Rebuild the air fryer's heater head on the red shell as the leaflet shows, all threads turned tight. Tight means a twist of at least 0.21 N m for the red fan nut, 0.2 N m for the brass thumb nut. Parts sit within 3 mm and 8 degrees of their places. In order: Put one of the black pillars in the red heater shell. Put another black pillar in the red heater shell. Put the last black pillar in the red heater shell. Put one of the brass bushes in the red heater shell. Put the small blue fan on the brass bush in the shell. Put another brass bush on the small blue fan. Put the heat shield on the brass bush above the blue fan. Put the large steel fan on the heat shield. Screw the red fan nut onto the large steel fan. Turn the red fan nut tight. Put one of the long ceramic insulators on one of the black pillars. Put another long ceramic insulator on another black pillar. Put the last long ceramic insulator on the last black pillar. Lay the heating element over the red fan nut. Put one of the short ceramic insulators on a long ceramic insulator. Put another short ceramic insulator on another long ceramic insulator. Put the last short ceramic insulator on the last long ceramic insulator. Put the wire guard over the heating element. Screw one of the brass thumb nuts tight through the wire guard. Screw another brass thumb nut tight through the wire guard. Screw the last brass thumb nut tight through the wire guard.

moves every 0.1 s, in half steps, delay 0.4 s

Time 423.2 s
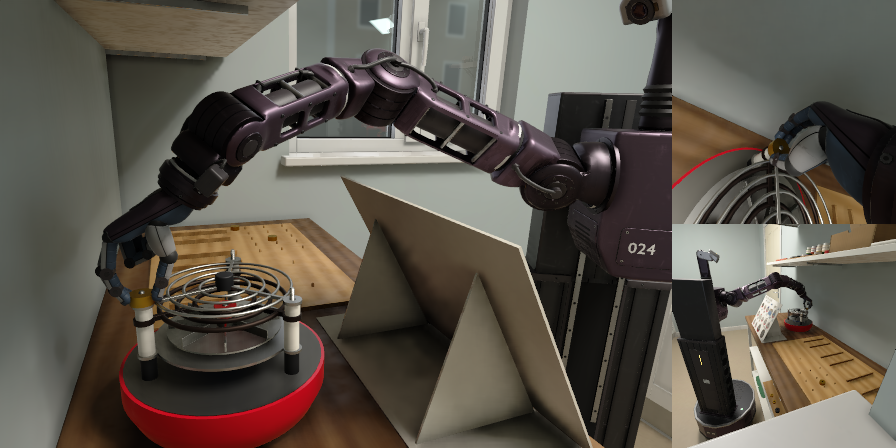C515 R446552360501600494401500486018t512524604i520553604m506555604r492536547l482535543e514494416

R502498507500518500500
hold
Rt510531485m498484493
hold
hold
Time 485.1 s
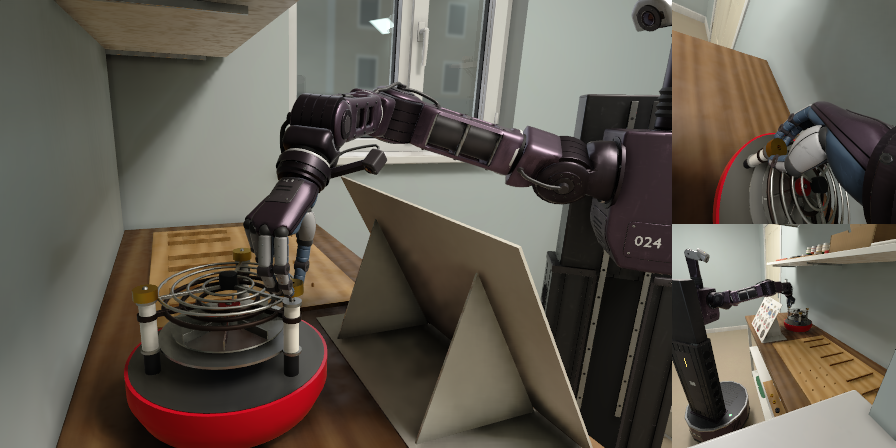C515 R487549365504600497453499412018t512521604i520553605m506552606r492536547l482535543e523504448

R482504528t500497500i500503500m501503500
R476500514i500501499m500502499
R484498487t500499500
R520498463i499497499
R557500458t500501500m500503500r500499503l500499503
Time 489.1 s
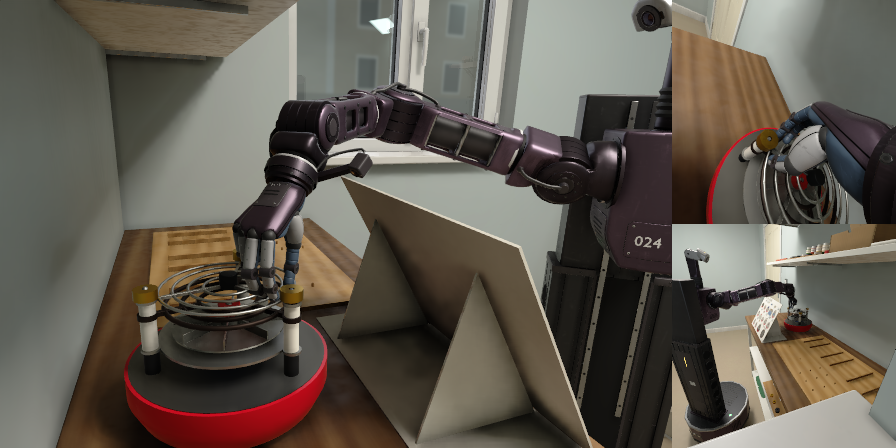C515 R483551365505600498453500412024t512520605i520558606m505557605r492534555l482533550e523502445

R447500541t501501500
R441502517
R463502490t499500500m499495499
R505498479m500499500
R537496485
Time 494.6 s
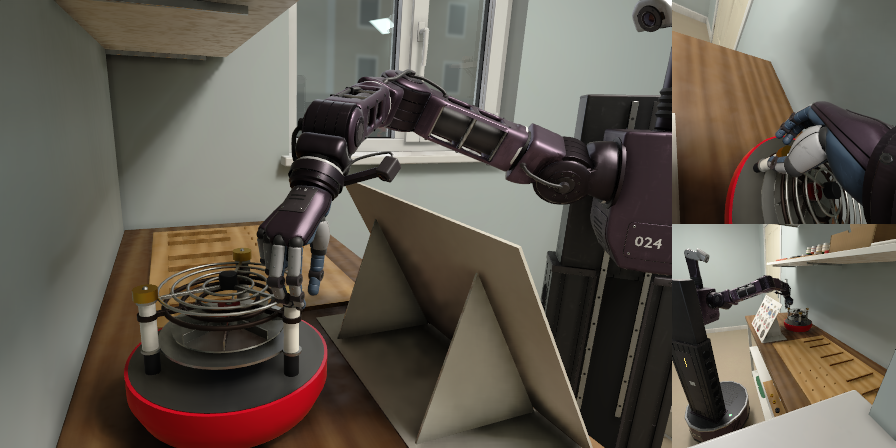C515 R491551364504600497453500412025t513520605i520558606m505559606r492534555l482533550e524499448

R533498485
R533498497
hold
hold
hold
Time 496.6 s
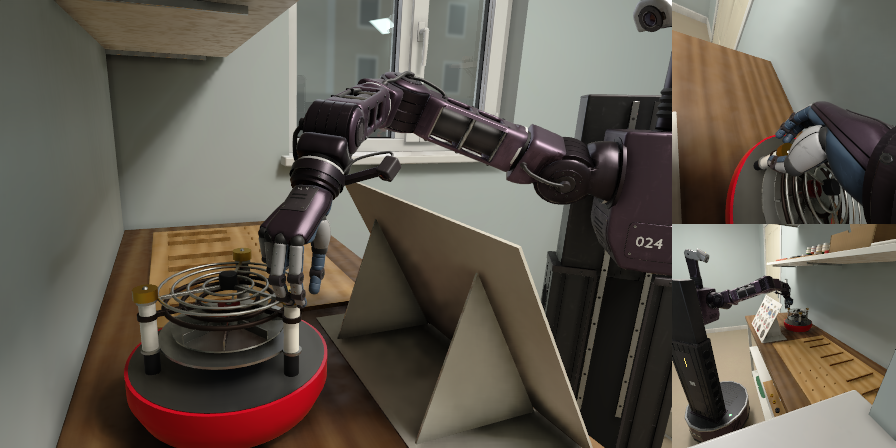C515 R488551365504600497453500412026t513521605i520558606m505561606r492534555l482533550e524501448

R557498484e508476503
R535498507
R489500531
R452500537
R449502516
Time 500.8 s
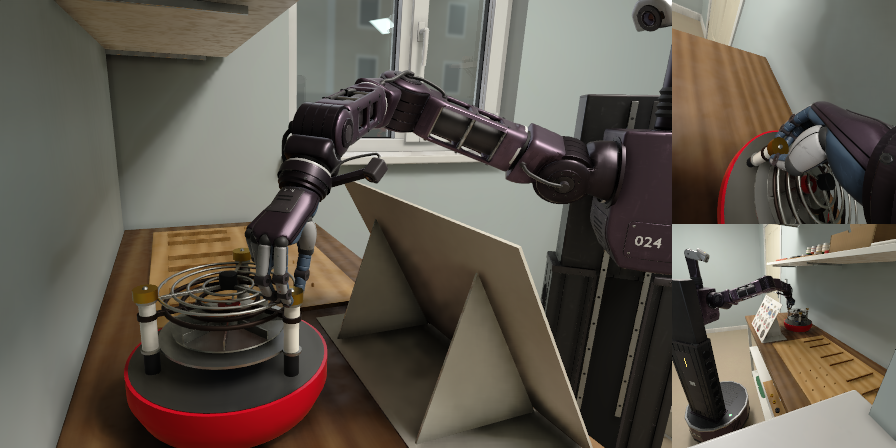C515 R487552365504600497445500417018t511523604i519554605m505553605r492533549l482533545e525496446

R502500500500532500500t506518495
R502500498502526500500t506516495i498493498m500493497r500501499
R502500498502514500500t506513496i498495498m500494497r500501499
R502500498500506500500t507514496i498494498
Ri499493497
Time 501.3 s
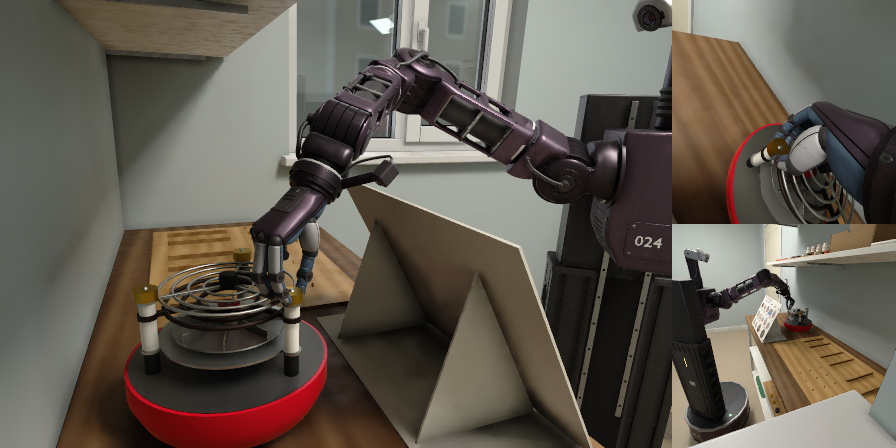C515 R487552365504600496426500433014t510525604i520551605m505553605r492535548l482535543e529487441

Rt508517494i499492497m499493497
R504498499500502500500t508520493i498490496
R504498499500514500500t508522492i497489496m500491496e511482481
R504500499502528500500t509526490i497486495m500490496
R504500499502538500500t509528489i497485494m500489495
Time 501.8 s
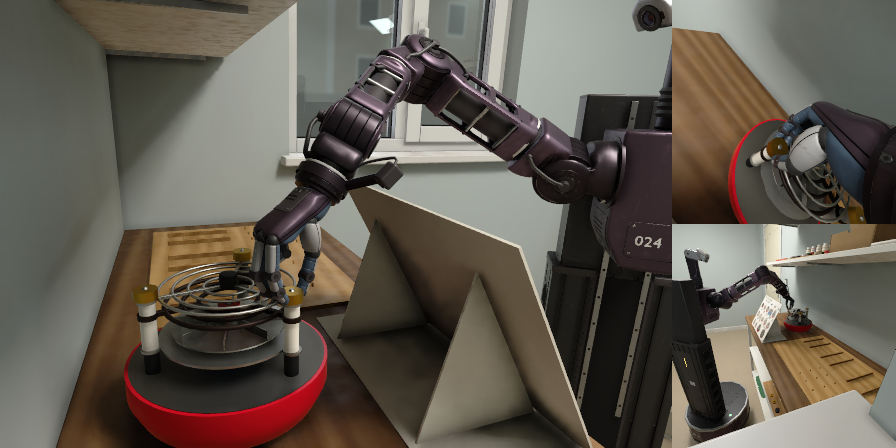C515 R487552365503600495420500440016t510524604i520552605m505553605r491536547l482535542e530485439

R504500499500540500500e515486468
R502500498500542500500t509527489e508496475
R502500498500538500500e501504480
R502498498500526500500t504523491i499488496
R502498498500512500500
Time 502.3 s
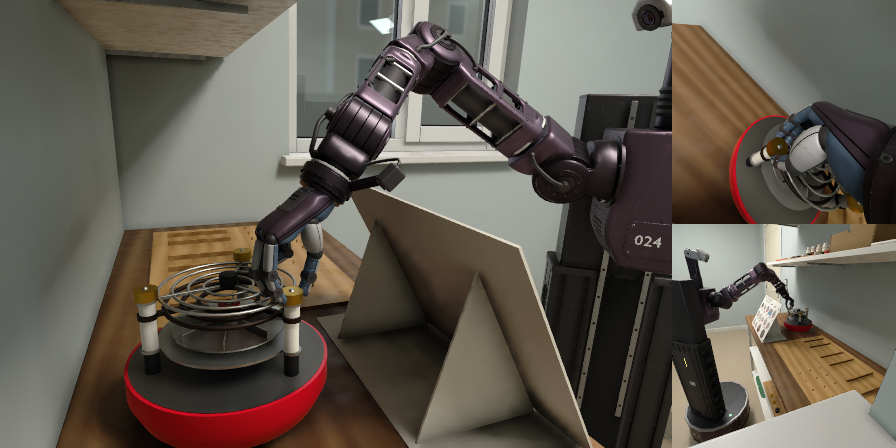C515 R487552365502600496410500455017t510523604i520553605m505553605r491536547l482535542e534480433

Rt506521492i499489496
Rt507519493i499490497m499490496
Rt507517495i499491497m500492497
R504500499500508500500t507515496i499492498m500493498e496506499
R504500499500522500500t507514497i498493498m500494498e495510493
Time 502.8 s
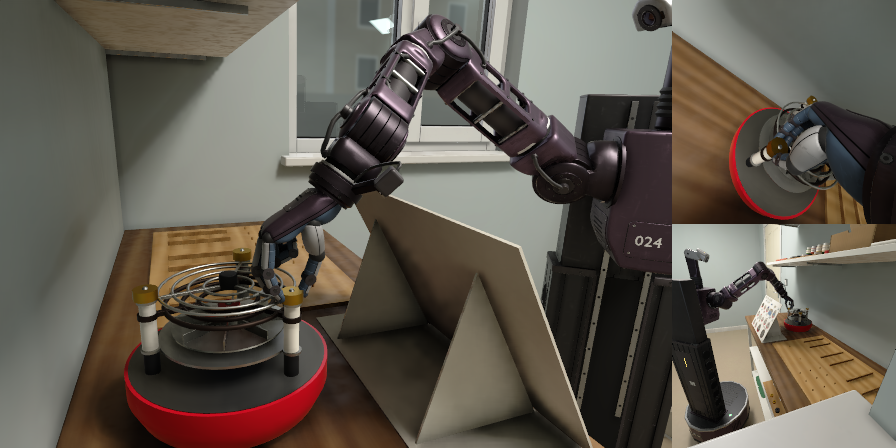C515 R487552365501600495403500476013t508526604i520551605m505553605r491536546l482535542e535480430

R504500499500534500500t507513497m500494498e494512485
R504500499500540500500t508511497i498493498m500495498e495514479
R504502499500540500500t508510498i498494498m500496498e495516477
R504502499500540500500t509510498e493518477
R504500499500532500500t510513497i498493498m499494498
R504500501500520498500t510516496i498490497m499492497
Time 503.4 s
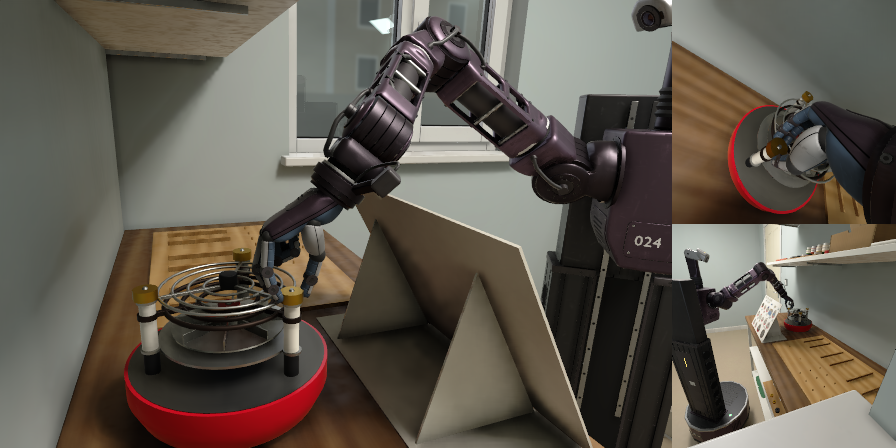C515 R487552365500600495400500491017t508523604i521553606m506553605r491536546l482535542e534482427

Rt511519494i498489496m499491496
Rt511519494
hold
R502500498502504500500t512521493i497487496m500490496
R502500498502516500500t512522493
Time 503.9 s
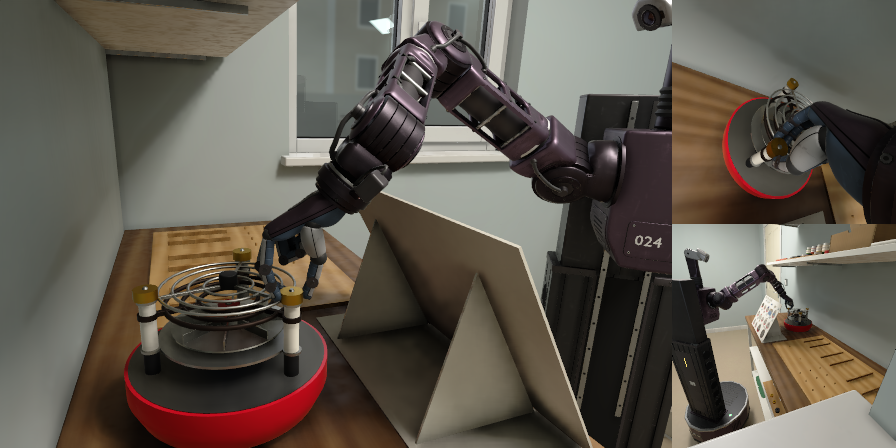C515 R487552365499600495401500515017t508524604i520553606m505554605r491536546l482535542e534483424

R504500499500528500500t512522492i497486495
R504500499500538500500t513522492
R504500499500538500500t513521493i498487495
R504500499500526500500
Rt514520494
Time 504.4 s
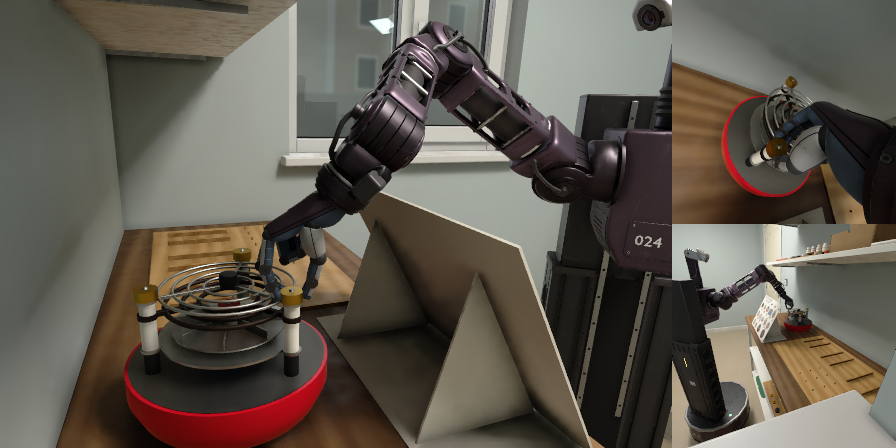C515 R487552365499600495402500521017t508524604i520554606m505554605r491536546l482535542e534484421

Rt514519494m499491496
hold
hold
Rt507510498i498494498m500496499
R501500496t499500500i500499500m501500500
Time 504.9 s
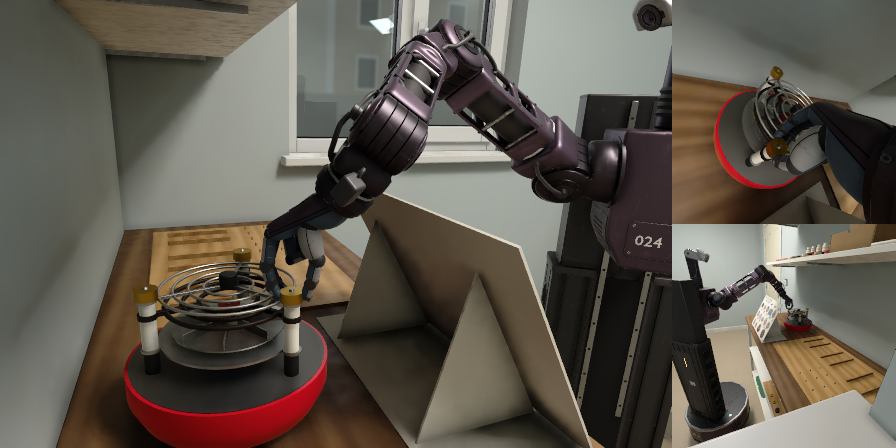C515 R487552365498600495408500540017t508524604i521553605m506554605r491536546l482535542e536484417

Rt500498500i500502500m501502500
Rt501496500i500504500m500504500
Rt503491500i500510500m500510500r500500501l500499501
Rt505491500i499509500m500510500r500498505l500498504
Rt504495500i499505500m500510500r500499504l500499504
Rt503499500m500506500r500499505l500499504
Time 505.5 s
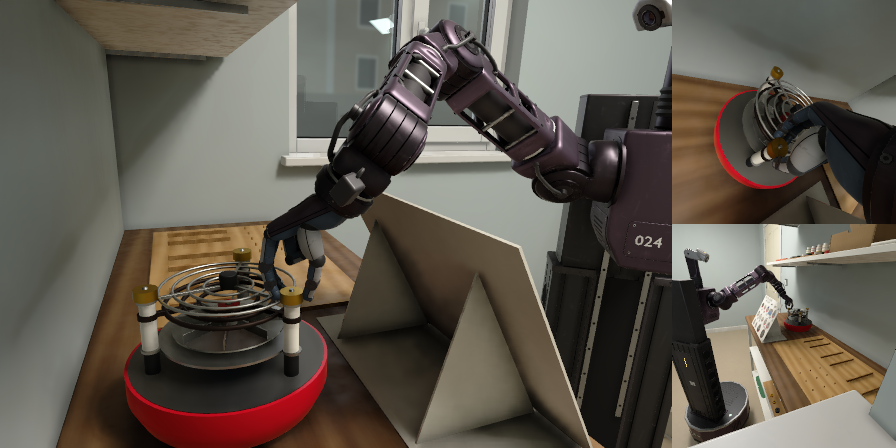C515 R487552365498600495409500541022t507521604i522556606m506557605r491536546l482535542e536484416

Rt501501500i499500500r500499505l500500504
Rt501501500
Rm501500500r500500502
Rr500500501
hold
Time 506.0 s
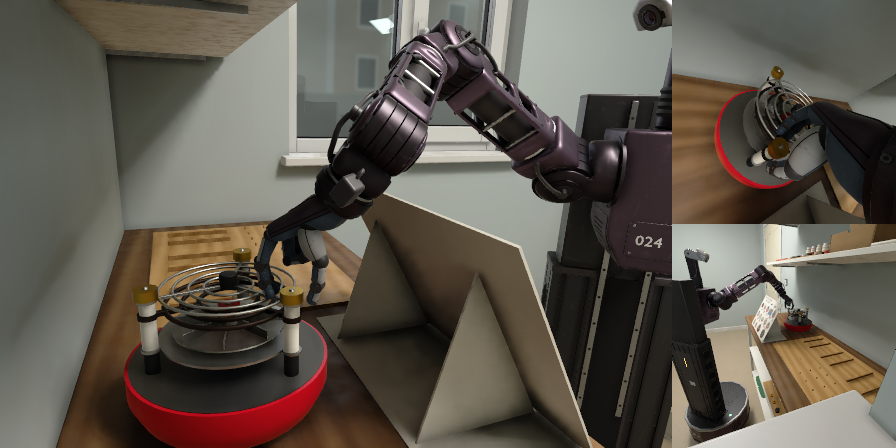C515 R487552365498600495409500541039t512514604i520564606m505567605r492534553l482533548e536485416

Rm500499500
R502498500500488500500m500499501
R502498500500468500500m500498501
R502498502500452500500m500498500
R502500502500446500500m500498500
R502500500500446500500
R502500500500444500500
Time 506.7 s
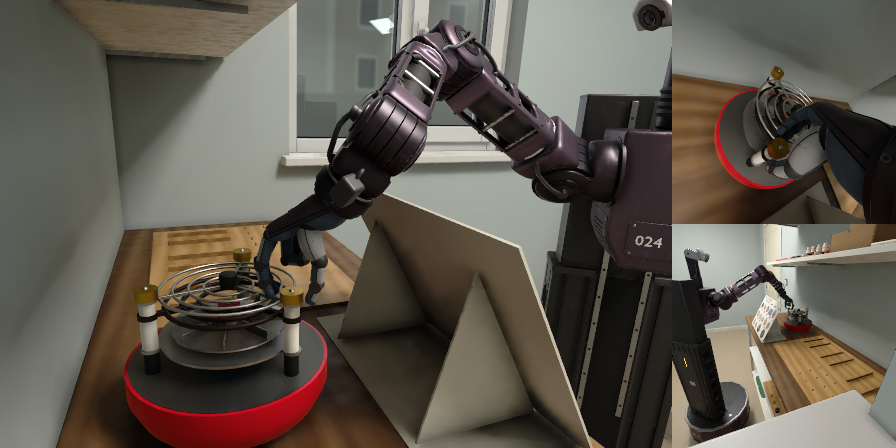C515 R487552365498600495407500536038t512515604i520564606m505566605r492534555l482533550e535484419

R502500500500444500500m501500500
R502500500500446500500
R502498500498446500500
R502498500498444500500
R500498500498444500500m499500500
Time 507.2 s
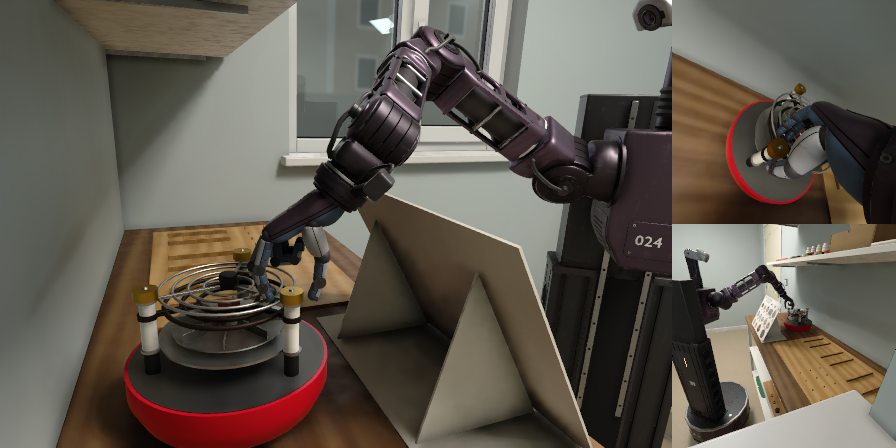C515 R487552365501600495400500491036t513515604i520564606m505564605r492534555l482533550e531486431

R500498500500446500500
R500500500500446502500
R502500500500444502500
R502498500500444500500
R502498498500444500500
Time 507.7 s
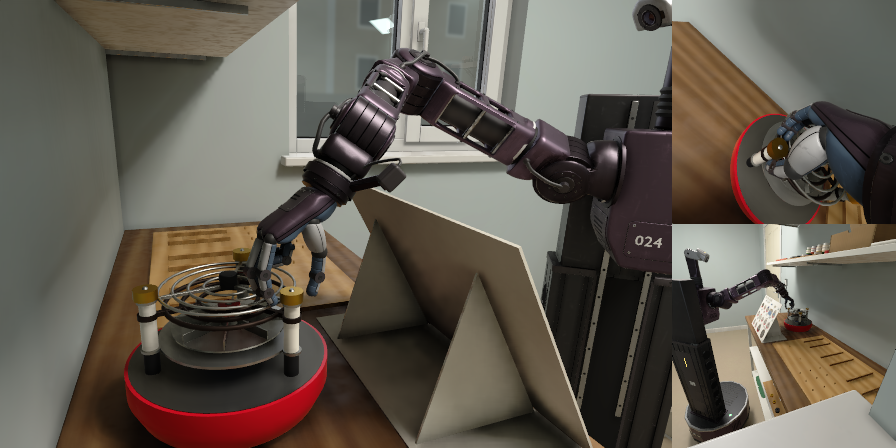C515 R487552365503600495415500448036t513515604i520564606m505564605r492534555l482533550e526493443

R502500498500454500500
hold
hold
hold
Rt500506500i500493500m500494500
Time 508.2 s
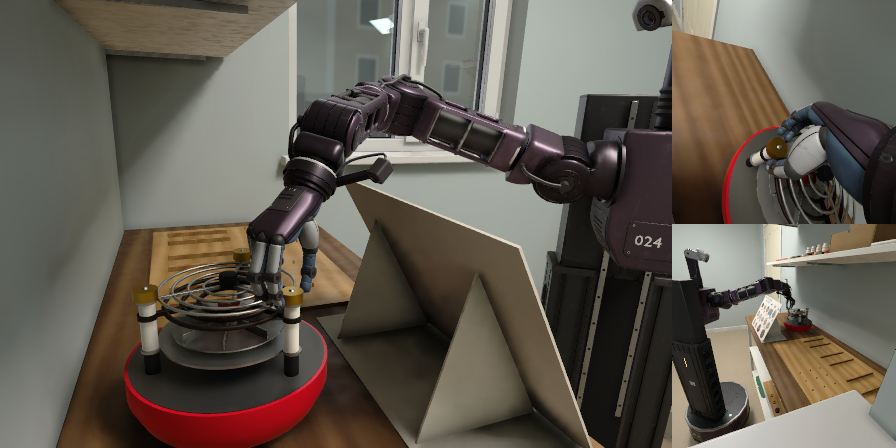C515 R487552365505600497447500415036t513515604i520564606m505563605r492534555l482533550e523502447

Rt500512500i500488500m500488500
Rt500507500i500494500m500494500
Rt501511497i499494498m500495498r500500499
Rt502525491i498489495m500491495r500500498l501500498
Rt505537481i498481492m499484491r500500497
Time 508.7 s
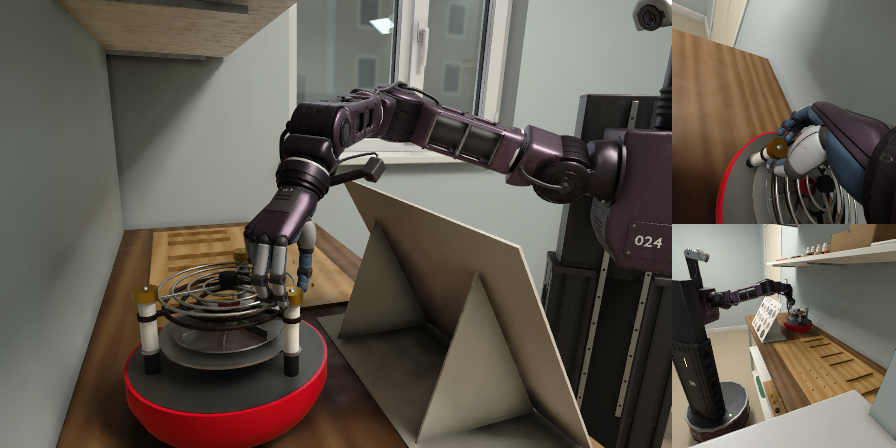C515 R487552365505600497453500412025t513520604i520558606m505558605r492534555l482533550e523503447

R502498500t505538480i498481492m499484492
Rt505539479i497480492m500483492r500500498l500500498
Rm501482492r500500498
Rr500500498l500500498
Rt504537480r500500498
Rt503535482i494483493m498483492r500500498l500501498
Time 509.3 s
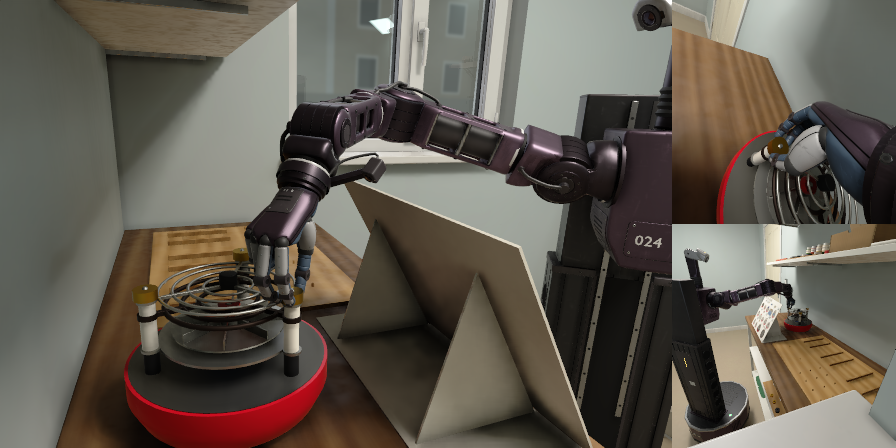C515 R487552365505600497453500412017t513524604i522553604m503554604r492533553l482533548e523503448

Rt503533484i495485494m497485493r500500498
Rt503531486i496485495m497486494r500501498l500501498
Rt504530487i497486495
R500498500500510500500t504529487i497486495m500487494l500501499
R500498500500520500500t504528488r500501499
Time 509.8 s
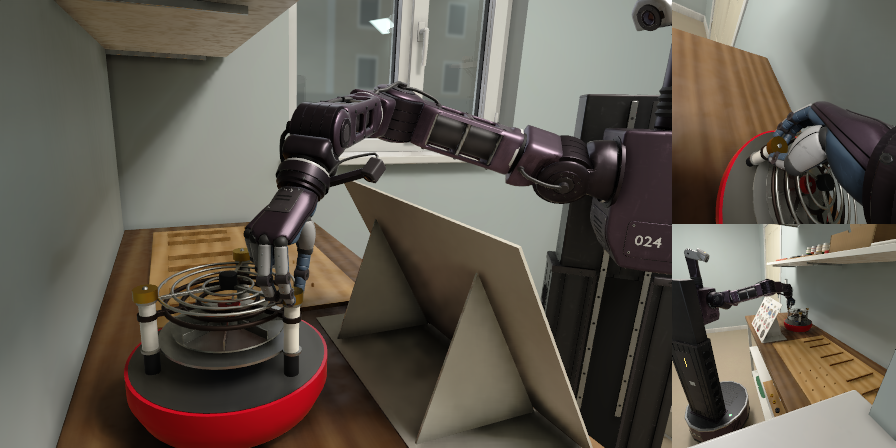C515 R487552365505600497452500412018t513524604i521554605m507555604r492533550l482534545e523503448

R500498500500526500500m500488495
R500498500500528500500r500501499
R500498500500528500500r500501499
R500498500500528500500
R498498500500528502500
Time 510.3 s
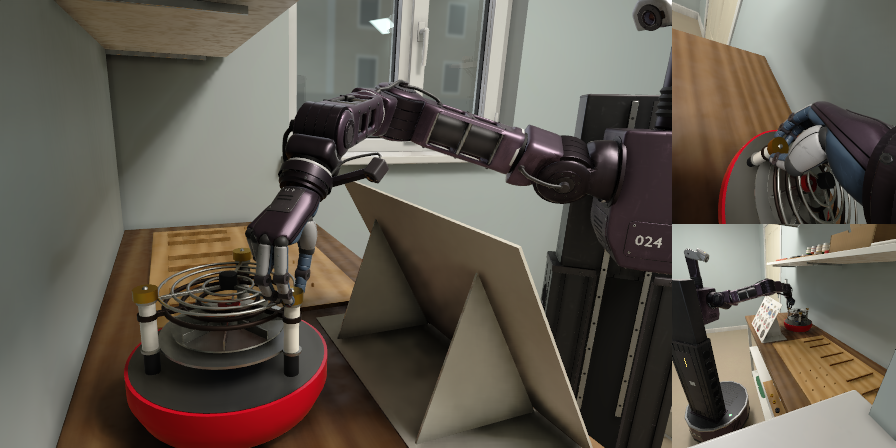C515 R487552365505600497446500416017t512524604i521554605m505554604r492535548l482535543e523501448

R498498502500528502500t509526489i497488496m500487494
hold
R498498502502510500500t512526490i497489496
Rt512525490
R502498500500502500500t511525490m499490496
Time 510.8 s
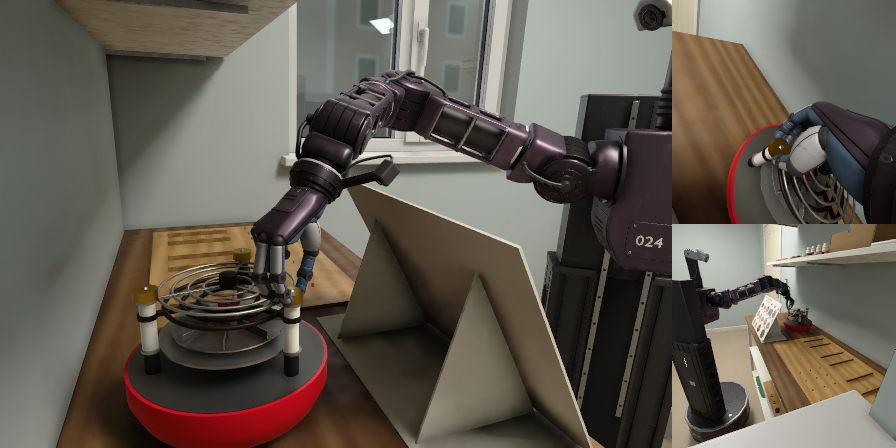C515 R487552365504600496429500430017t507524603i521553605m505555605r492536547l482535543e525496446

Ri497487495
Rt510526489i497486495
R502498498500506500500t510528488i497485494m500490496
R502498498500516500500
R502498498500522500500
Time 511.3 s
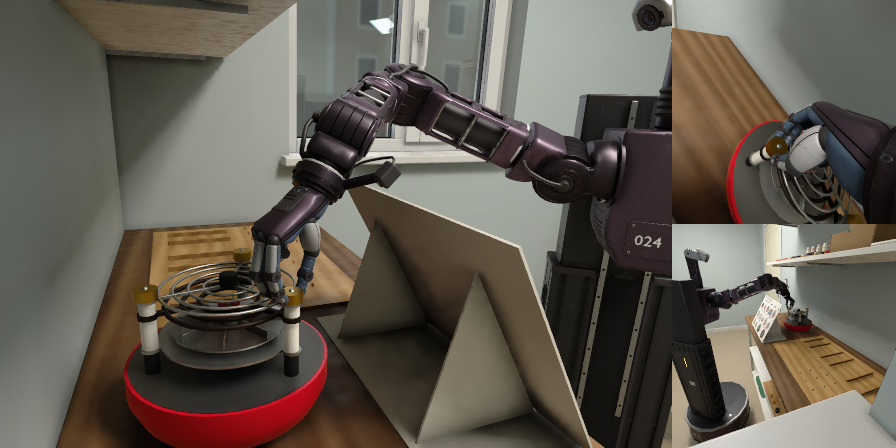C515 R486552365503600496425500434017t510524604i521554605m505553604r492536547l482535543e525495445

R502498498500526500500
R502498498500522500500t512528487
hold
hold
hold
